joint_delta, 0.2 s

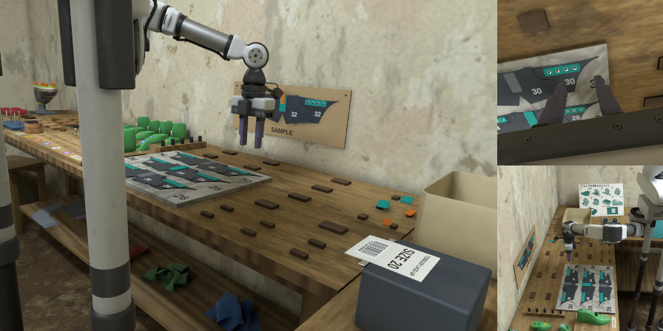R joints -56 110 100 119 77 72 -54, 665 -17 104, 0 0 -100, -10 -99 0, 40. Torso joints 636. Base. Camera -149 -526 280, 82 52 -24, 54 -84 6

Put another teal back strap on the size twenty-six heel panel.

R582499505481496500421500 B500500500
